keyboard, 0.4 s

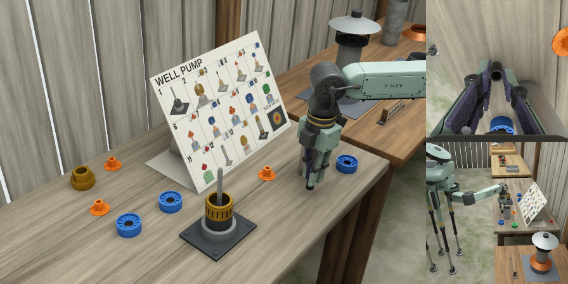R 248 683 887, 0 100 0, -60 0 80, 17. Base. Camera 740, 1 56 83, 100 -2 0

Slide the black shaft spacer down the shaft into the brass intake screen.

> a49 r70 s31 q7 x8
